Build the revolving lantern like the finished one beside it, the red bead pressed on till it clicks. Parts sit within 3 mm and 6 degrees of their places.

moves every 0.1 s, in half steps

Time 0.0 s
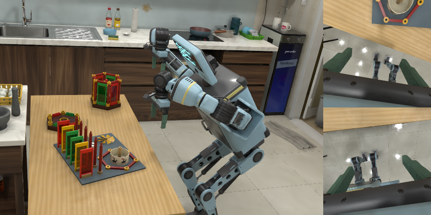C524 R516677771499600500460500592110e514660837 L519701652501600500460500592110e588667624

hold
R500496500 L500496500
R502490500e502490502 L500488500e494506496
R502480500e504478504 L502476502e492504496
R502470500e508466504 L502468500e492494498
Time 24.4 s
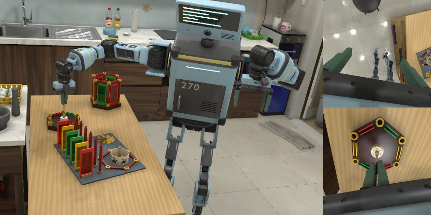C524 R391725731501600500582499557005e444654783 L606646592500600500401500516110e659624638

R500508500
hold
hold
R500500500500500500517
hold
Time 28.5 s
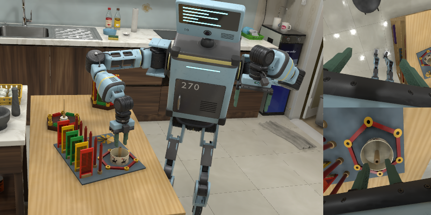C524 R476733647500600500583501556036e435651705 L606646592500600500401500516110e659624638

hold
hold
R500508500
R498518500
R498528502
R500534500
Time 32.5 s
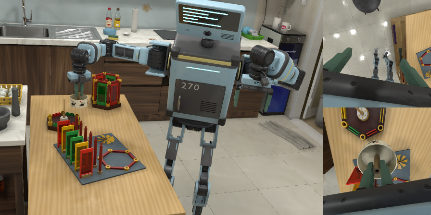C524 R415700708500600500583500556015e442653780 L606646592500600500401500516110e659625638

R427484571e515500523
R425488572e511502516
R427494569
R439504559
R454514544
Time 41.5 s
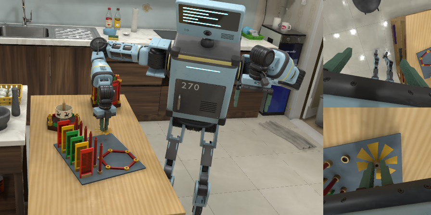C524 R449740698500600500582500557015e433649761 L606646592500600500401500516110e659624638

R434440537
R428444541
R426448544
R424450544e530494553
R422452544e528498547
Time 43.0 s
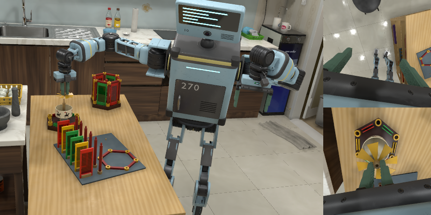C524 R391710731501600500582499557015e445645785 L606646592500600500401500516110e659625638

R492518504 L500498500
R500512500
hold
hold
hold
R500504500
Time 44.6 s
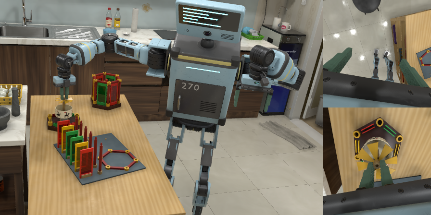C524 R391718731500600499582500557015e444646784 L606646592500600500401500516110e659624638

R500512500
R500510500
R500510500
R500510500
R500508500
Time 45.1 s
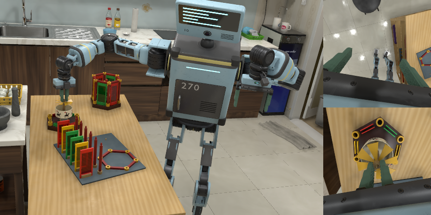C524 R391721731500600499582500557015e444646783 L606646592500600500401500516110e659624638

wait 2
R500500498500500500513
hold
R500500500
hold
R500498500
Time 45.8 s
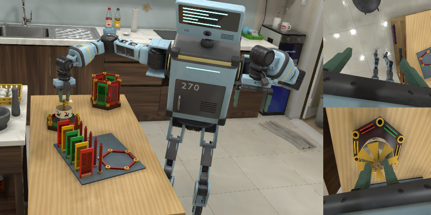C524 R391721731500600499582500557028e444646783 L606646592500600500401500516110e659624638

R500486500e502504504
R502474498500502500500e502502504
R509466484500508500500e500496500
R518462467500514500500e496494494
R529464443500522500500e489494484
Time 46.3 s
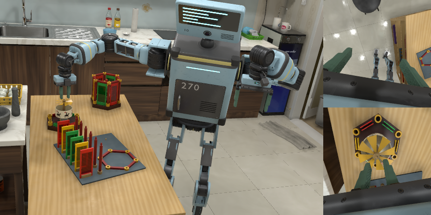C524 R393714728500600499585500552028e444646783 L606646592500600500401500516110e659624638

R537470426500530500506e483496475
R540478420502534500500e478500467
R542482418500536500500
R542486418500536500500
R542488418500534498500
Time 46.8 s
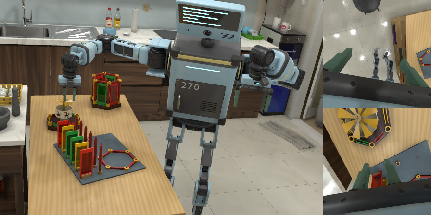C524 R404707706499600500597501524034e438645774 L606646592500600500401500516110e659624638

R542492418500534498500
R542496418500536500500
R542500418500536500500
R540506422500534500500
R531514436500526500500
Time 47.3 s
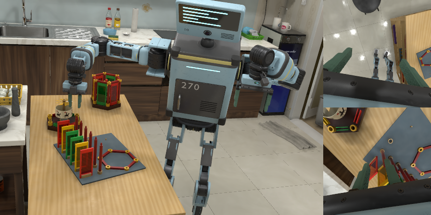C524 R415707684500600500600500491034e432646758 L606646592500600500401500516110e659624638

R522522455500520500500
R513524475
R504522492
R500514500498500500500
hold
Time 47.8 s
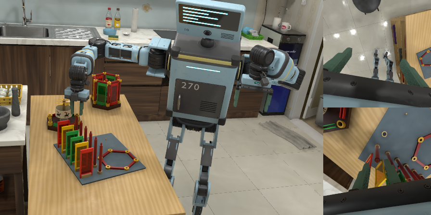C524 R418712678500600500598500482034e431646752 L606646592500600500401500516110e659624638

hold
hold
R500512498
R500524498
R500534500
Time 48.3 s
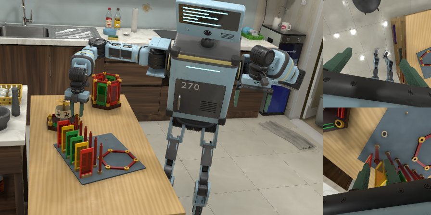C524 R418715678500600500598500482034e430646752 L606646592500600500401500516110e659624638

R500540500
R500544500
R498542500
R498534500
R500524500
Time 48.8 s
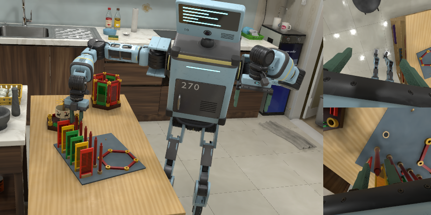C524 R418725677500600500598500482034e430647749 L606646592500600500401500516110e659624638

R502512500
R500504500
hold
R500500500500500500474
hold
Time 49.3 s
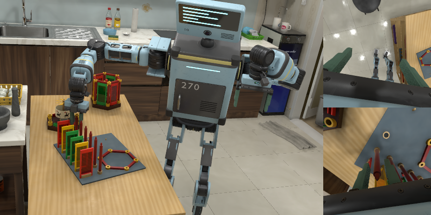C524 R418727677500600500598500482026e430648749 L606646592500600500401500516110e659624638

hold
hold
hold
hold
R500500500500500500494
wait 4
R500486500
R498470500
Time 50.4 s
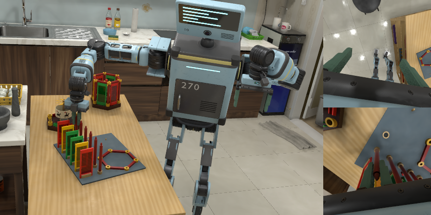C524 R418725677500600500598500482013e430647749 L606646592500600500401500516110e659624638

R498448504e501500520
R495430512e503500530
R487418531500498500500
R478416549500494500500
R471428565502494500500
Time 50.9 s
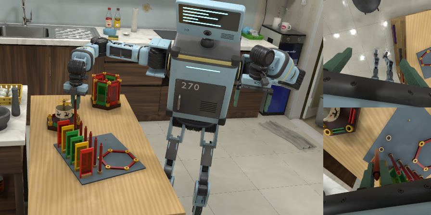C524 R414705686499600499599501485013e432646758 L606646592500600500401500516110e659624638

R467432574500494500500
R466440580500492500500
R464448582502490500500e525502557
R462456586502492500500e524506551
R458460588500492500500
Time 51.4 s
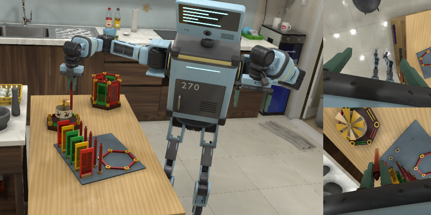C524 R404691708500600500600500492013e438646774 L606646592500600500401500516110e659624638

R458466592500490500500
R458474594502490500500
R458484594502492500500e528480539
R458492594502492500500
R456502594500490500500
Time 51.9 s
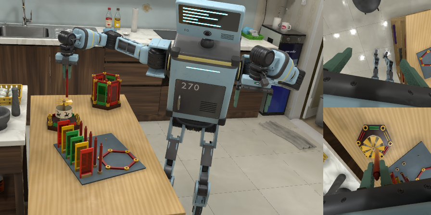C524 R393686734500600500600500501013e446642786 L606646592500600500401500516110e659625638

R458516592500490500500
R462540584502492502500
R467560572502492502500e513518517
R478580547e506530510
R489592525500498500500e502528504
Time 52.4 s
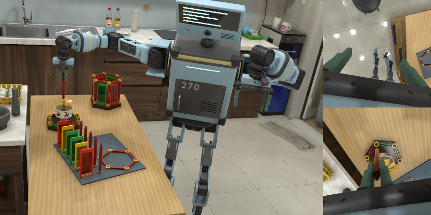C524 R385701752500600501600499508013e450645791 L606646592500600500401500516110e659624638

R494588510e498524498
R498570502e496520496
R502552498e500516498
R502534498
R500516500
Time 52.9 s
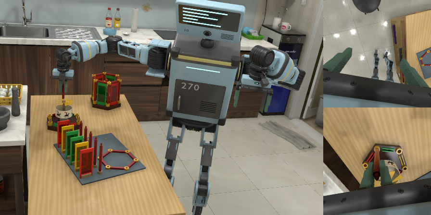C524 R385717753500600501600499508013e450650791 L606646592500600500401500516110e659625638

R500504500
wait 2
R500500500
R500504498
R500508496
R500508498
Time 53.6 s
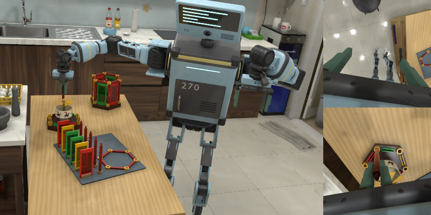C524 R385718752500600500600500508013e450651790 L606646592500600500401500516110e659624638

R500508500
R500508500
R500510500
R500510500
R500510500
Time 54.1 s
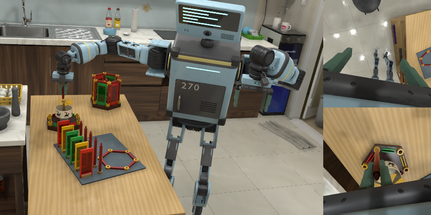C524 R385720752500600500600500508013e449651790 L606646592500600500401500516110e659624638

R500512500
R500512500498500500500
R500510500
R500510500
hold
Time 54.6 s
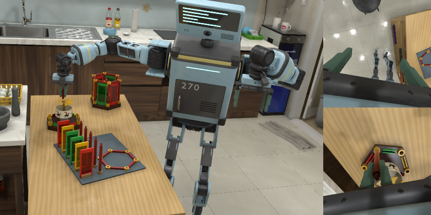C524 R385723752500600500600500508013e449652790 L606646592500600500401500516110e659624638

hold
R500500500500500500517
hold
hold
hold
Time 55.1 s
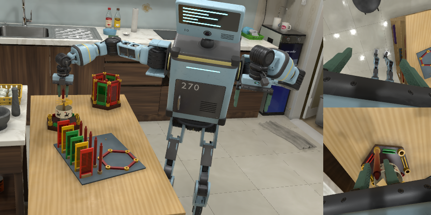C524 R385724752500600500600500508030e449652790 L606646592500600500401500516110e659624638

hold
R500492500
R500476500e502498504
R500454500e504492506
R500434500e504482506
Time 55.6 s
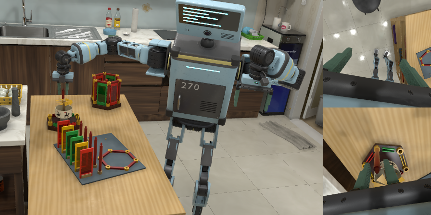C524 R385720752500600499600500508030e450651791 L606646592500600500401500516110e659624638

R504434496e502480504
R506444490e504484504
R515454469500502500500e498486498
R527462441500506500504e492490490
R538470418500508500500e485492485
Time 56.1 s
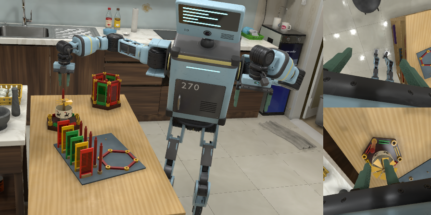C524 R388703746500600500600500506033e450647791 L606646592500600500401500516110e659624638

R544480410502508500500e481494479
R544486408500508500500e477496471
R544492408500508498500e474500465
R544494406500508498500e472502461
R544496406498508500500e472500459
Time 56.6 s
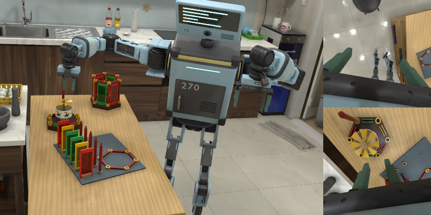C524 R400699720500600501600500498034e443646783 L606646592500600500401500516110e659624638

R544498406498508500500e470500451
R546502406500508500500e470502447
R546504406500508500500e469502441
R544506408500508500500e469502433
R544510408500508500500e473502433
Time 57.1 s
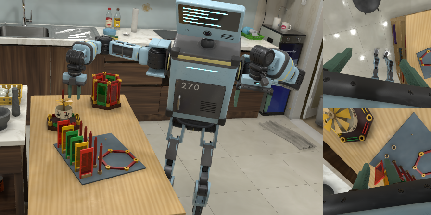C524 R412700695499600501600501490034e435646767 L606646592500600500401500516110e659624638

R544512406498508500500
R544520408500508498500
R542520408498508500500
R538530422500506500500
R531536440500504500500
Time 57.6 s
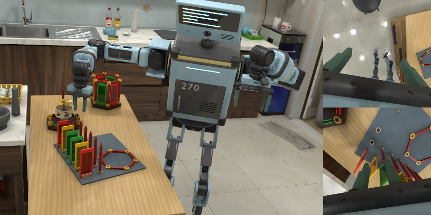C524 R423705670499600500599501483034e430647746 L606646592500600500401500516110e659625638

R518536463
R505532486
R500520498
hold
R500502500
